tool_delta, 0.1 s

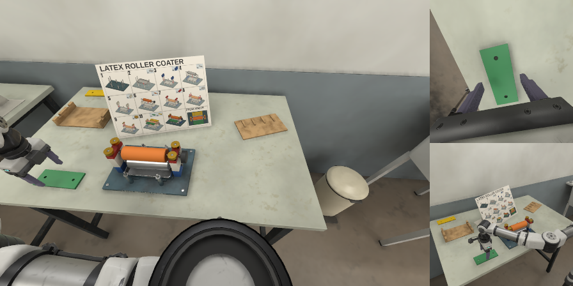R -578 523 307, -1 100 0, 10 0 99, 78. Base. Head 4 50. Camera 572, 0 77 64, 100 0 0

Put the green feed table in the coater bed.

R496499510500500500500 B500500500
